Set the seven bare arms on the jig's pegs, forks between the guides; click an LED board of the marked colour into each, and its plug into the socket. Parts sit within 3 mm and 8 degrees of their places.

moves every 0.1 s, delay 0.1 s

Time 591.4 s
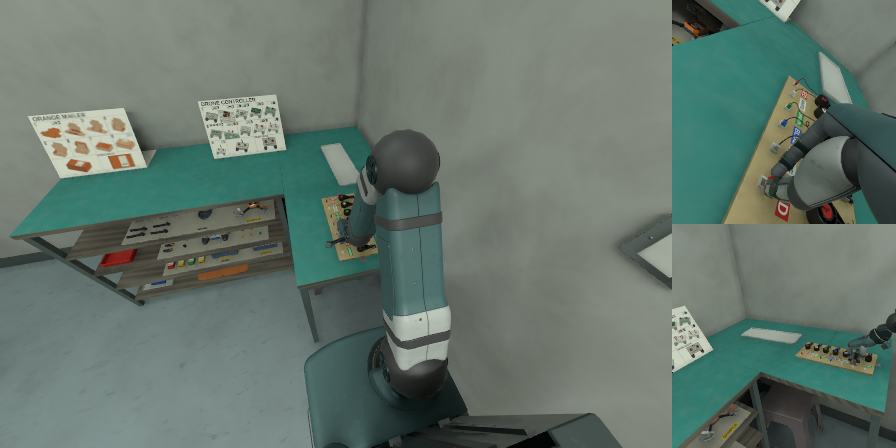C549 R504677383491599508486491599000t514539625i516556625m507545563e524547319 E486549

hold
hold
hold
R500501500499499499500
R500502501499497497500
R500503501
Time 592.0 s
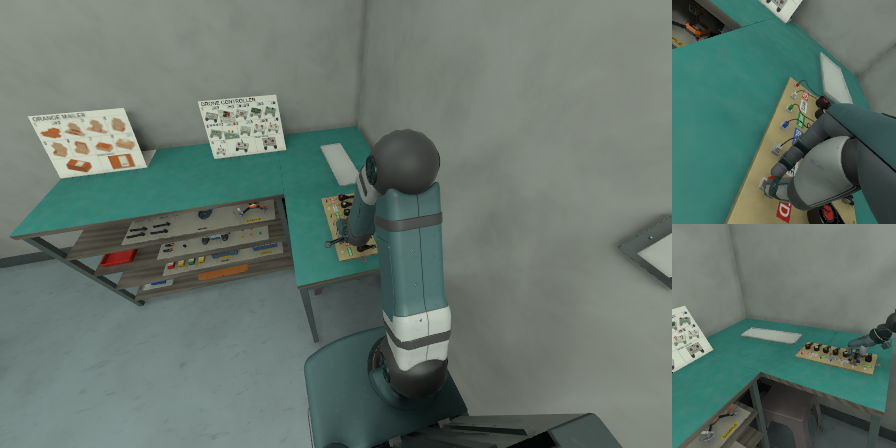C549 R504677383492599507486492599000t514539625i516556625m507545563e524546318 E486549

R500503500
R500502500
R500502500
R500502500
R499502500
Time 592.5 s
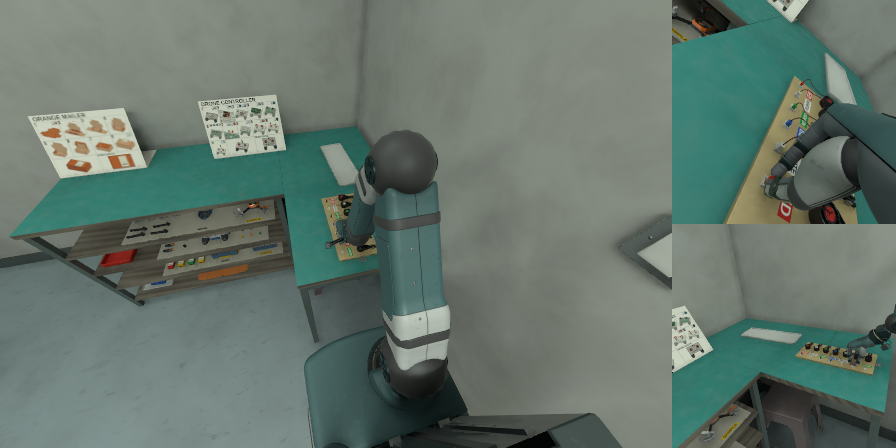C549 R504678383493600507483492598000t514539625i516556625m507545563e524547319 E486549

hold
R499502500
R498502500500500500500
hold
R499500500
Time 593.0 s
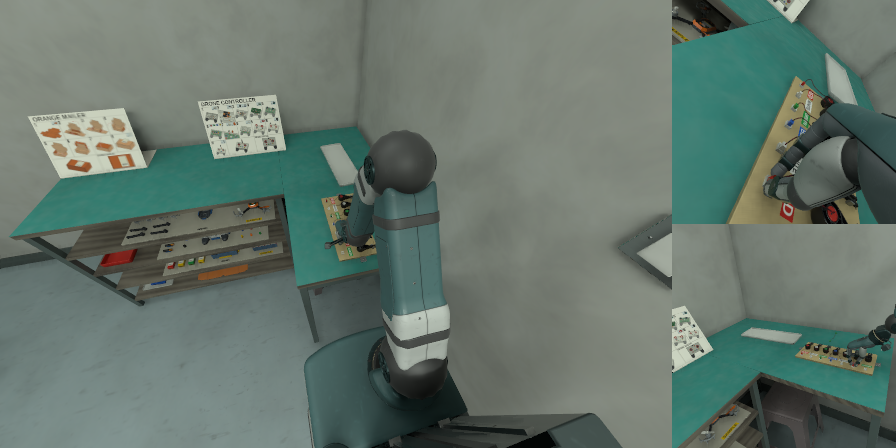C549 R503679383493600506483492598000t514538625i516556625m507545563e523548319 E486549

R499500500
hold
hold
hold
Rt501505499i501495499
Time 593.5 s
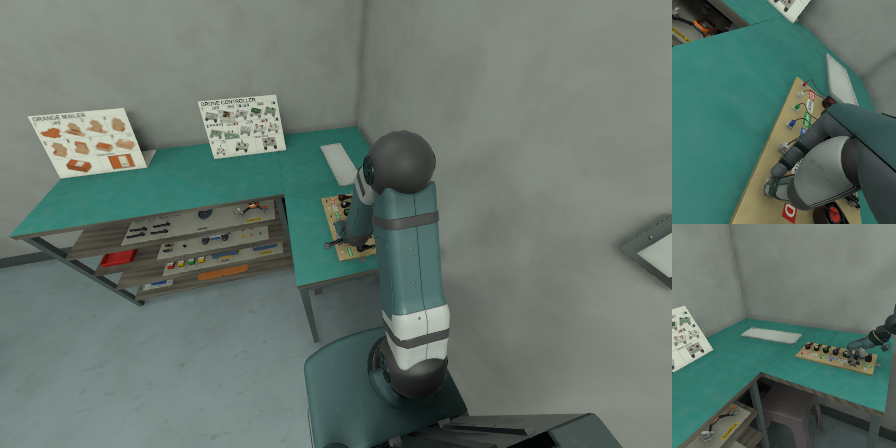C549 R503679383493600506483492598000t514539625i516556625m507545563e523548319 E486549

Rt501500500i500499500
Rt500498500i500502500
R500501500500500500500t500496500i499504500
Rt500493499i499507499m500500502
Rt501493499m500497504
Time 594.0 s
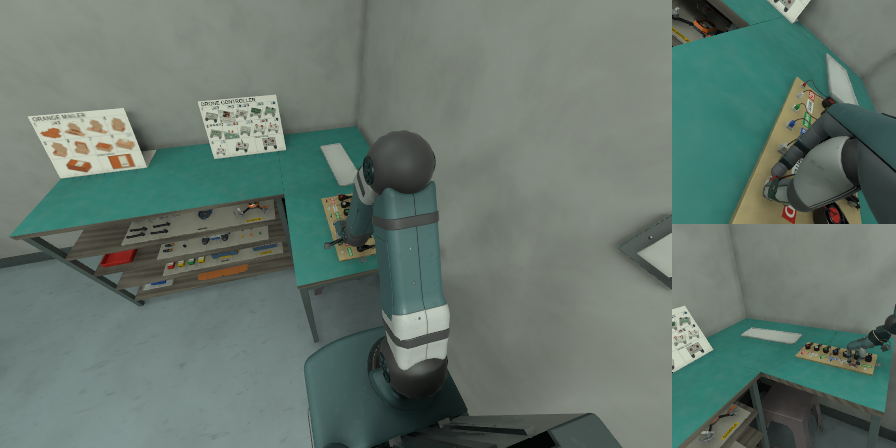C549 R503679383493600506483492598001t514535625i516559626m507545563e523548320 E486549

Rt501496500i500503500m500500505
Rt501499500m500498506
Rm499500507
R500499500i500499500
Rm500501504
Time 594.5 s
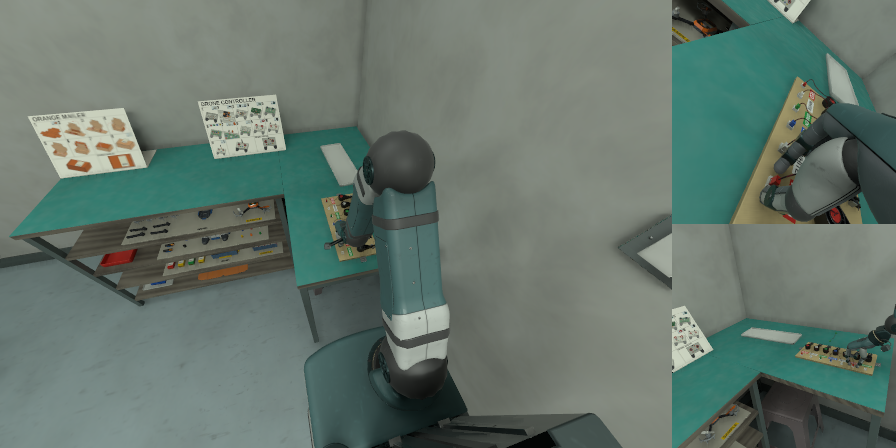C549 R503679383493600506483492598007t515531624i516563626m507543570e523548320 E486549

hold
hold
hold
R496497499500500501500
R492493498499500501500
R491487497497499501500
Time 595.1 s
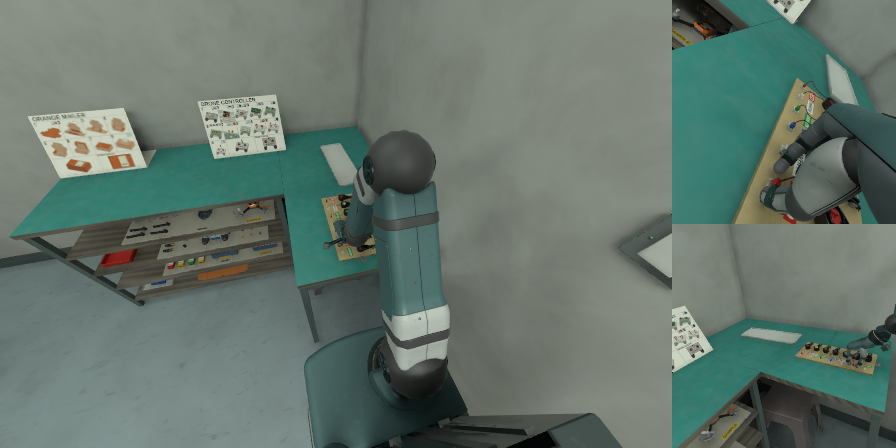C549 R501677383492600506483493598007t515531624i516563625m507544574e523547318 E486549

R492481498496499500500
R494478499497498499500
R497480500498497498500
R499488500
hold
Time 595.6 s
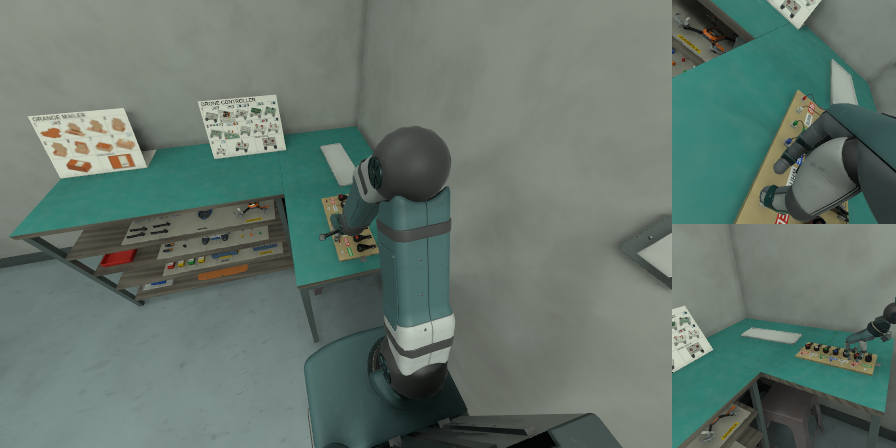C549 R499669382494600501480497598007t515531624i516563625m507544574e524542311 E486549

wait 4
R501500500
hold
hold
hold
Rt500499501i499502501
Rt500490502i499513502
Rt500475502i499528501
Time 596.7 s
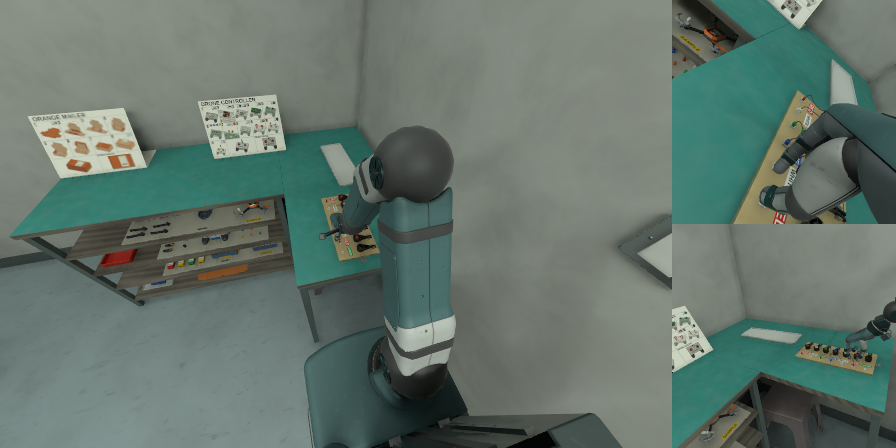C549 R499668382494600501480498598008t515530625i515564626m507544574e524541310 E486549

Rt500464499i499536498
Rt501466497i501531496
hold
Ri501507498
Rt500497499
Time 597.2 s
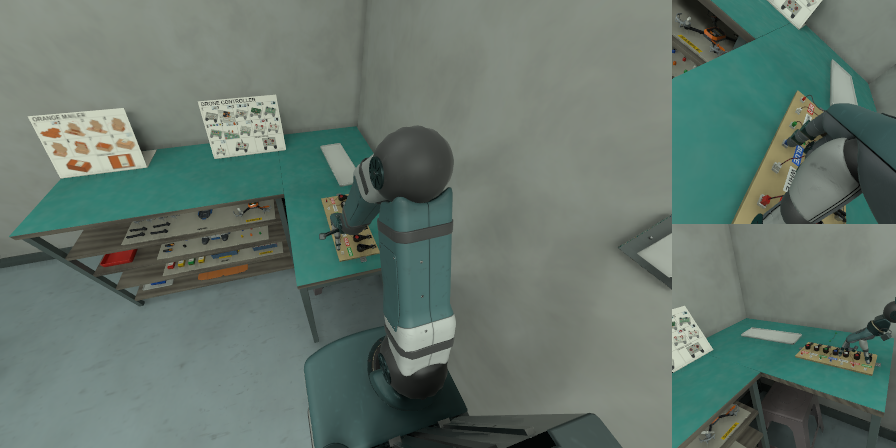C549 R499668382494600501480498598069t516489624i515605624m507544574e524541310 E486549

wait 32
Rt500504501i500496501
R500501500t500516501i500482499
Rt500516500i500483498
R500502500t499513496i500485492
R500502500t500510491i501487484
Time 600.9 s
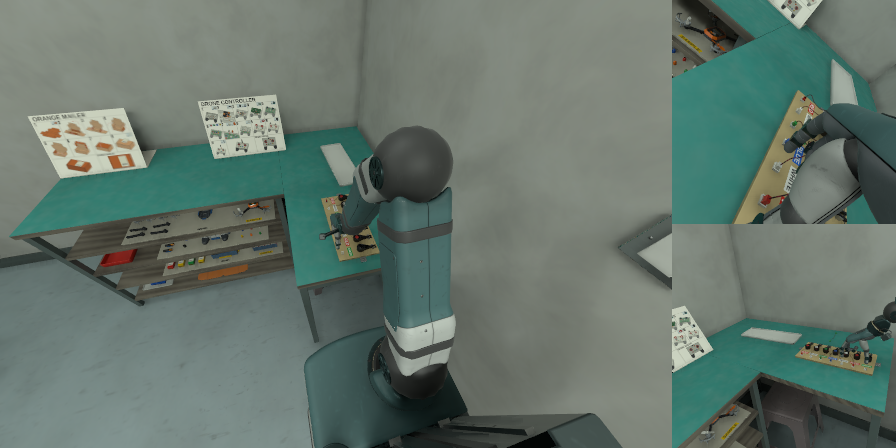C549 R499669382494600501480498598051t516500624i515590624m507544574e524542310 E486549

R501503501500499499500t500512484i501489486
R501503501t501510486i501490491
R501503500t501511491i501491498
R500504500t501510496i502488500
R500505500t501511499i501489500
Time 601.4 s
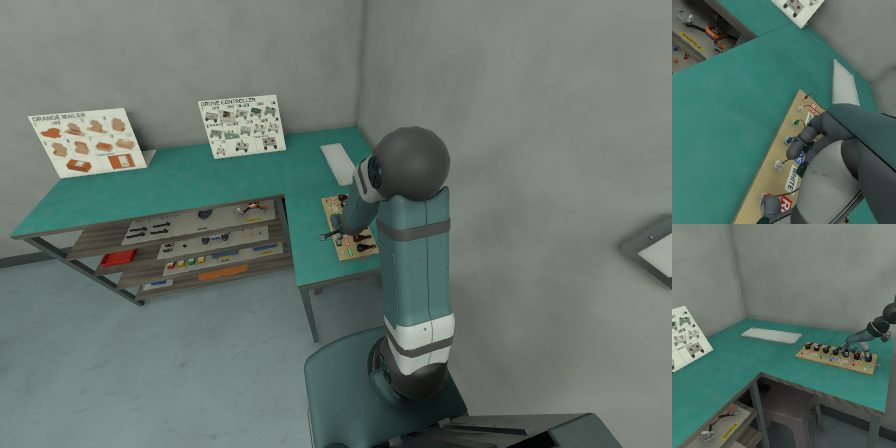C549 R499670382495600501479498598026t516517608i517573608m507544574e524542311 E486549

R500505501t501509499i501495500
R501505501i500497500
R501505500501499499500t500505500i500498500
R501505500t499497499i500496498
R500506501t500505497i502489495m500500498
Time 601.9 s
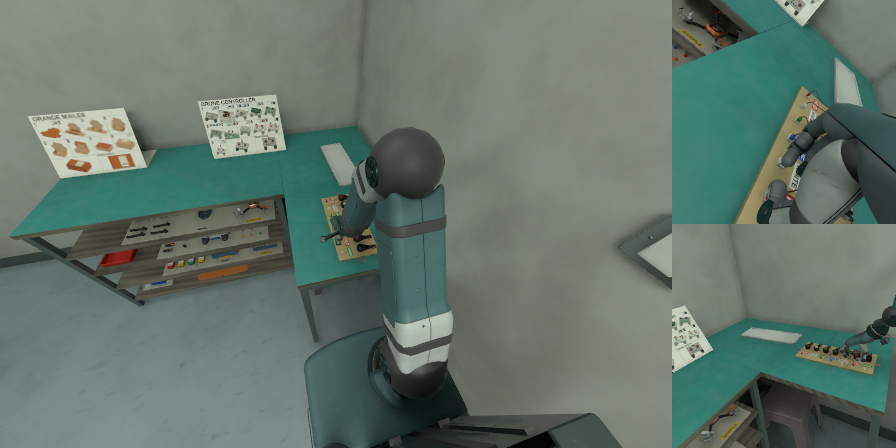C549 R500673382496600502478497598007t518530606i518562608m507544574e523544314 E486549

R501506501t500501500i500499500m499500500
R501506501500499499500t501508498i501495498m500500498
R501505500t500500501i499506503m500500501
R500505500m500500501
R500505501t500498502
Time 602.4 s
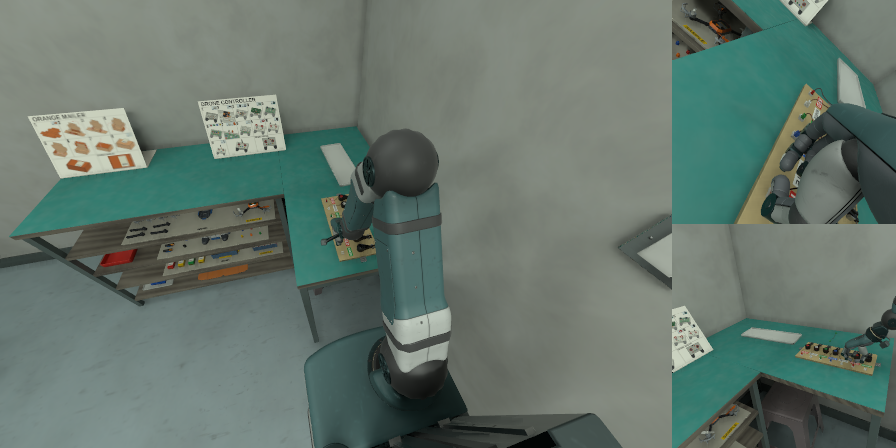C549 R500676383497600502477497597001t518535605i519557606m506544573e522545316 E486549

R500504501t500499501
R501504501
hold
R500501500
R500500500500499500500
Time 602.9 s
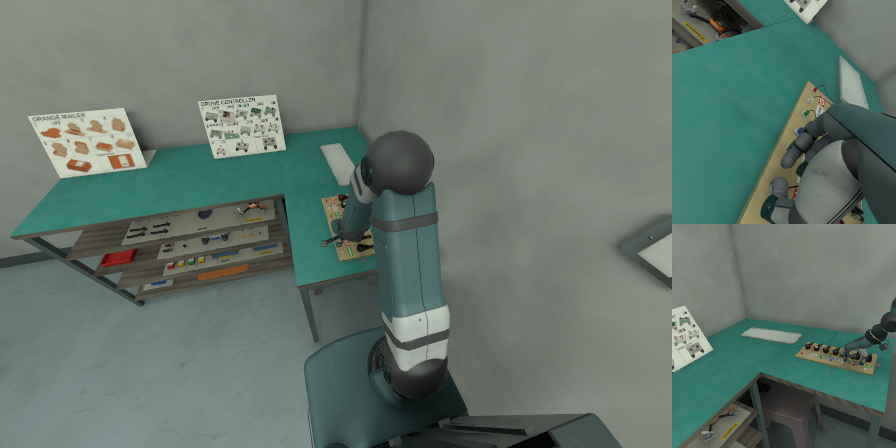C549 R500678383497600502477497597005t517533606i518562608m506544574e522547318 E486549

hold
R500500500
R500500500500500500500
R503504500500501500500
R507507501500502500500
R509508502500502500500
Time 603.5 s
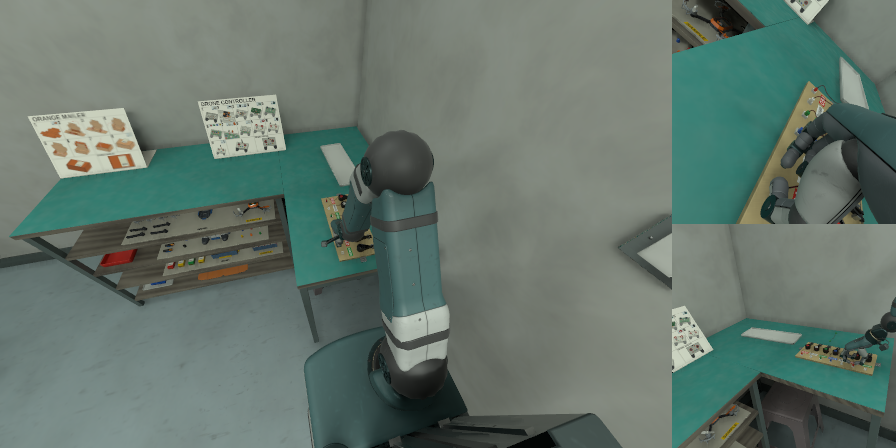C549 R501679383497600502477497597005t517533606i518562608m506544574e522548320 E486549

R509506503500502500500
hold
hold
R501500500
hold
Rt500505500i500495500
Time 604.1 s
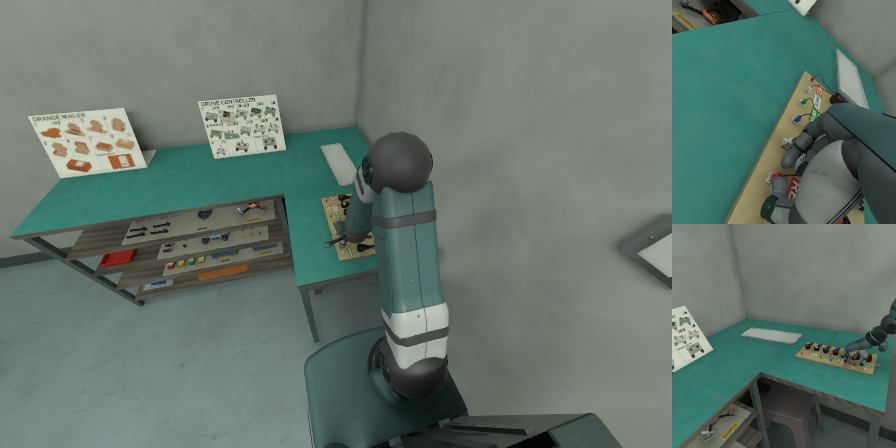C549 R504681384497600502480497598005t517533606i518562608m506544574e523549321 E486549

hold
Ri500495500
Ri501495500
Rt500496500i501495500
Ri501495499
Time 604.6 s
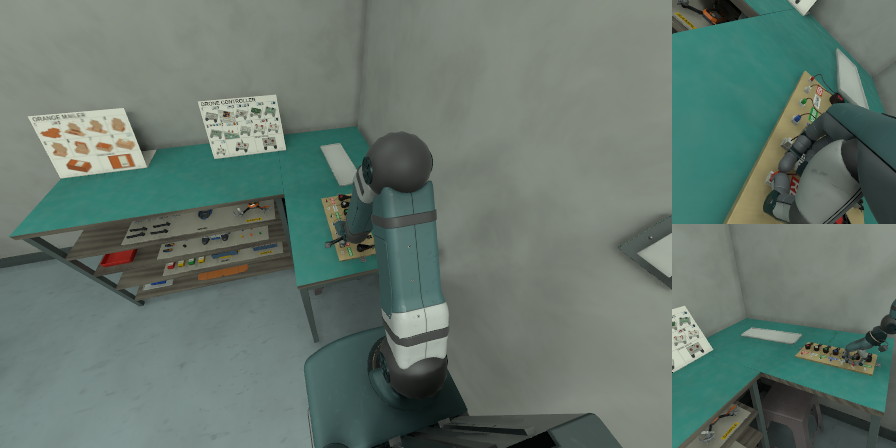C549 R504681384497600502480497598000t517536607i519555609m506544574e523549321 E486549

Rt501502498i501496497
Rt502514493i503488492m500500498
Rt503523486i504482485m500500497
Rt503522485i505480483m500500497
R501501498t503520487i505480484m500500497
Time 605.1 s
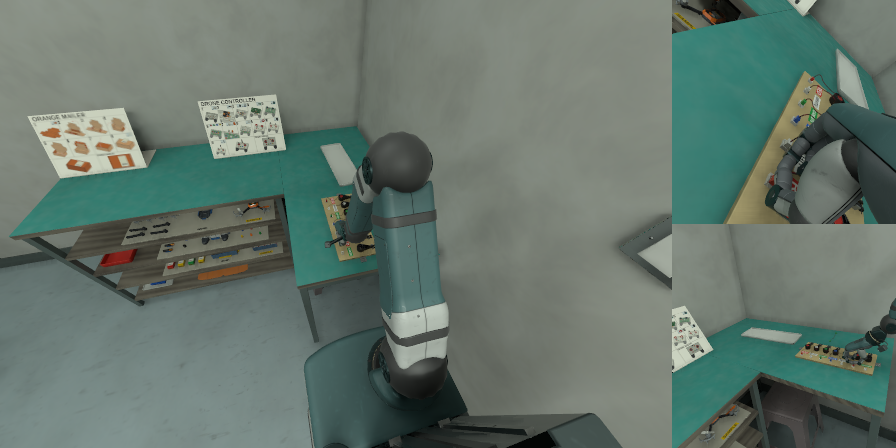C549 R504681384497600502480497598000t519541604i519551606m506544572e523549321 E486549

R501504498t503520486m500500497
R501507497i505479484m500500497
R501509497t503520485m500500497
R502511495m500500497
R502511495m500500497
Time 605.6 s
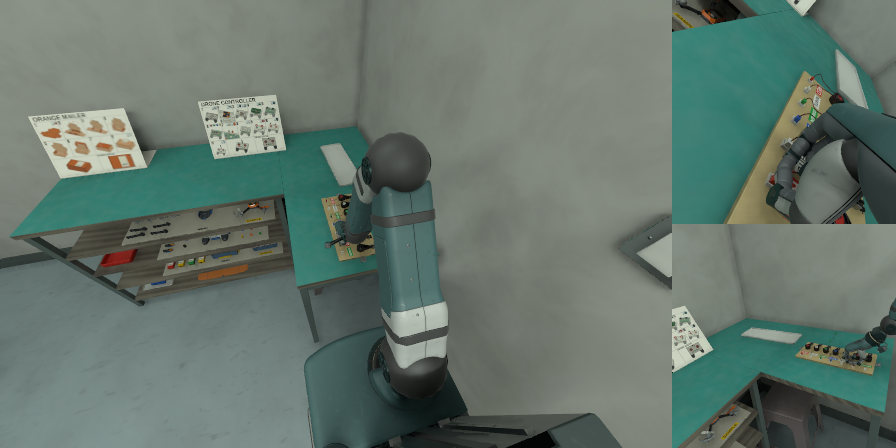C549 R504682385497600503480496598000t518542604i519551606m506544567e523550322 E486549

Rm500500497
Rt503520486m500500497
Rm500501498
R502511495
R502513496m500501499
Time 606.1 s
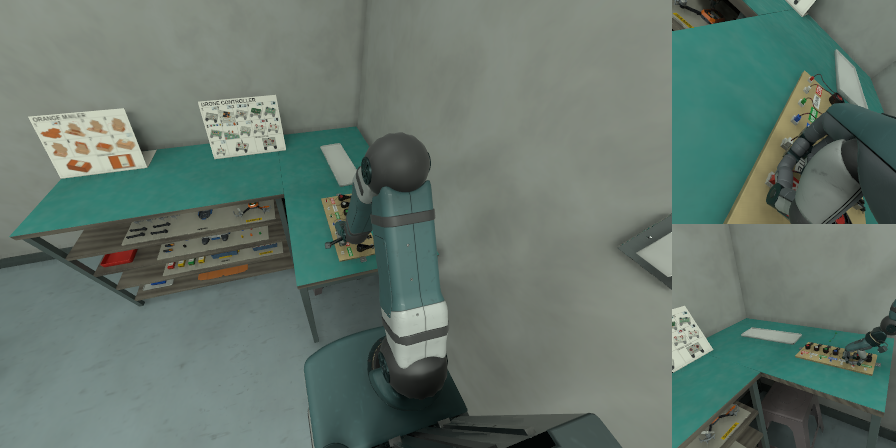C549 R504682385497600503480496598000t518542604i519551606m506545563e523550322 E486549

R502514497
R503514496
R503514496
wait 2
R502509496t503519487i505479485
R501505496t502511493i503487491m500500502
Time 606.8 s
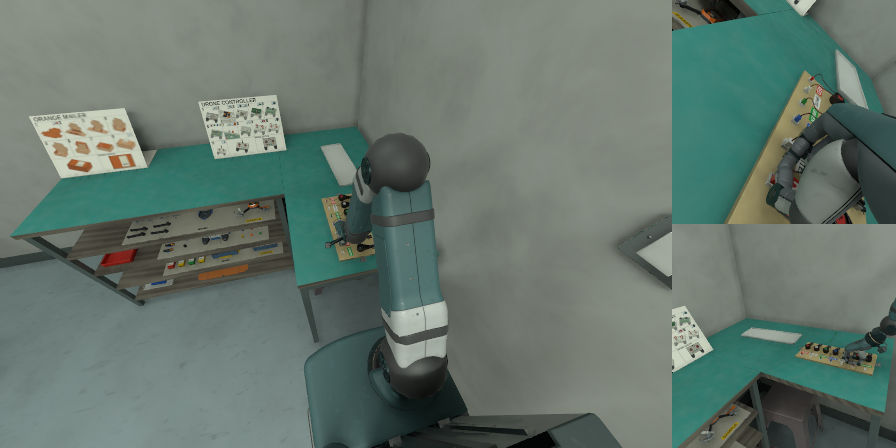C549 R504682385497600503480496598000t518542603i520551606m506545562e523550323 E486549

R501502496499500500500t500498500i500503499m500498507
R500499496t499488503i498513501m500499508
R500498497t499486504i498515502
R500498500t499485504i498513502m500500503
R499498501t500494501i499504501m500500503
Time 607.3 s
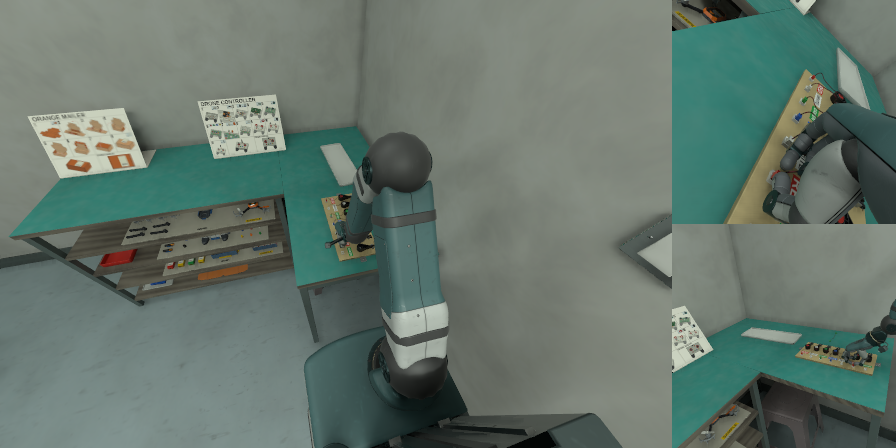C549 R504681384497600502480498598007t517531606i518564607m506544570e523549321 E486549

R498497500t500499499m500500505
R492494498500498500500m500500503
R488489497500497500500
R490475499
R499464505
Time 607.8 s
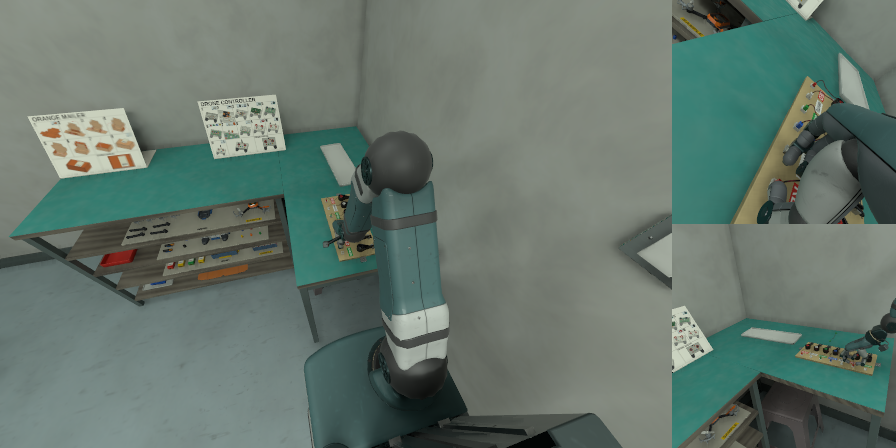C549 R501679383497600502478498597011t517528606i517566608m506543574e522547319 E486549

R513471523500502498500
R526486542499504497500
R534497552499505496500
R539499551500505496500
R543499548500505496500
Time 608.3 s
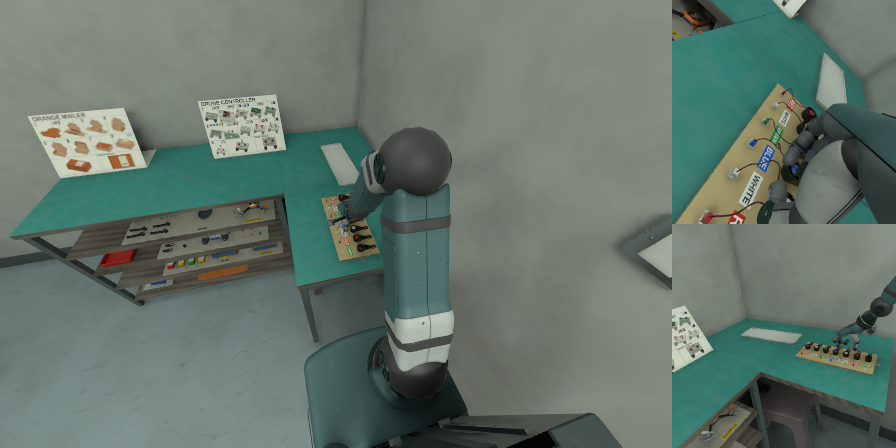C549 R511668401501600501482499598011t517528606i517566608m507543574e528547319 E486549

R546500547500505496500
R549501545500505496500
R551501542499505497500
R553500539499505497500
R554500537500505497500
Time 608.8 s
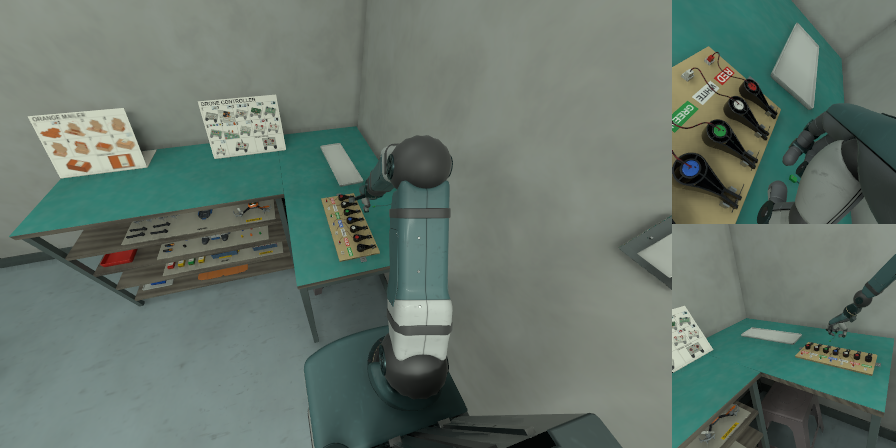C549 R532668422507600499490502600011t517528606i517566608m506543574e535555330 E486549

R555500534500504497500
R557500531500504497500
R558501529499504497500
R554502525499504497500
R539508517500503498500
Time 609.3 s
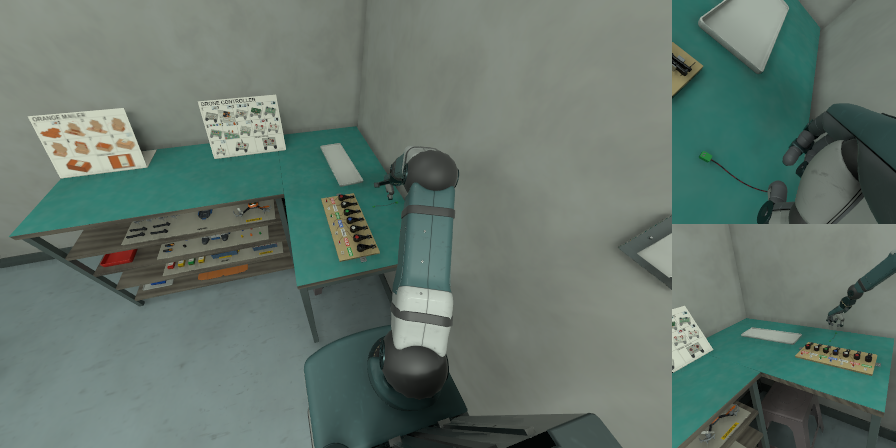C549 R561668440512599496499504600011t517528606i517566608m507543574e546568339 E486549

R523513508
R510511503
hold
hold
R500499499500500500500
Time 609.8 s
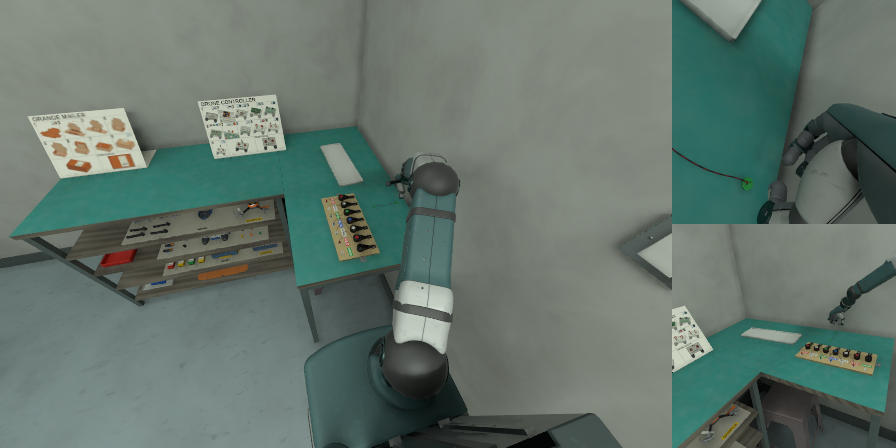C549 R572672445514599495502505600011t517528606i517566608m507543574e551576343 E486549

hold
R500502500
R501512501
R501523502
R502529502
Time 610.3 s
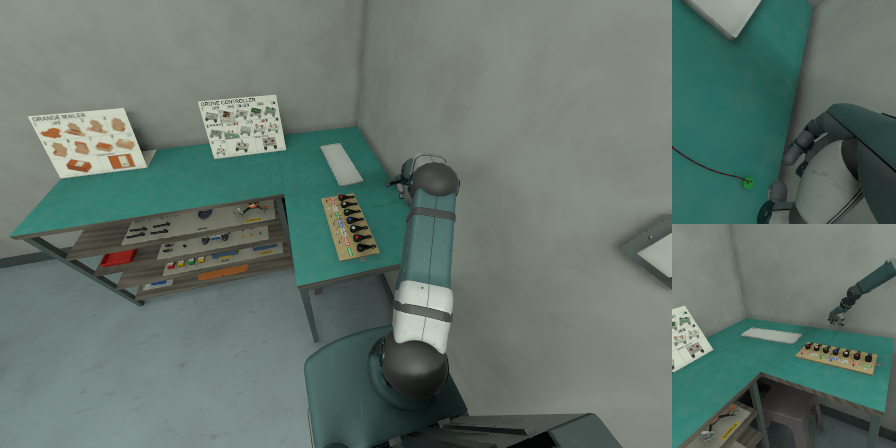C549 R572673446514599495502505600011t517528606i517566608m507543574e552577344 E486549

R501528501
R501523500
R500516500
R500508500
hold
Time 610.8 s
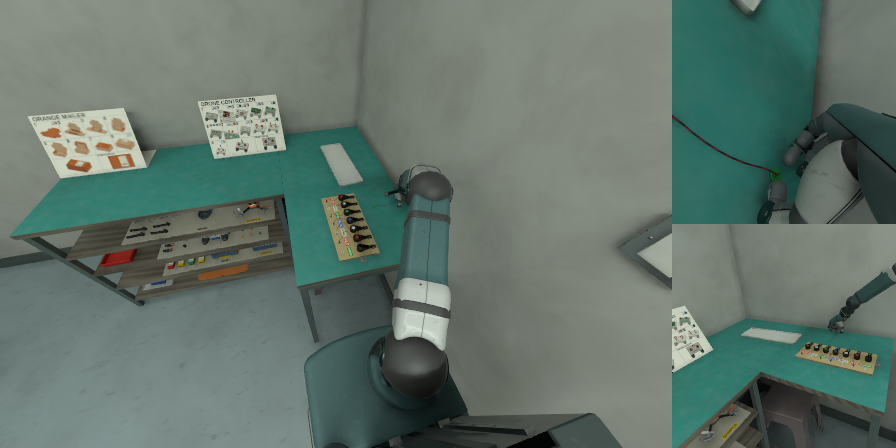C549 R573686446514599495502505600011t517528606i517566608m506543574e552585347 E486549

hold
Rt500504500i500495500
hold
hold
Rt500502500i500495500
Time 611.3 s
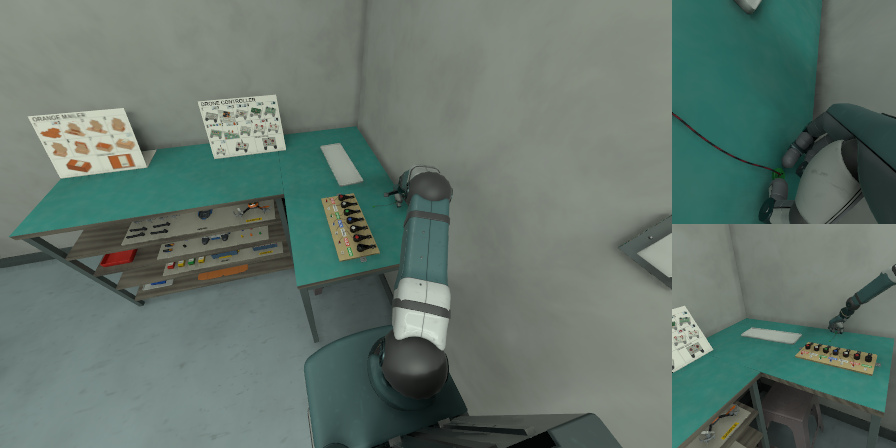C549 R573686446514599495502504600006t517531606i518562608m507543574e552585347 E486549

Rt500502500
Rt500498500i500495500
Rt500496500i500495500
hold
Ri500495500
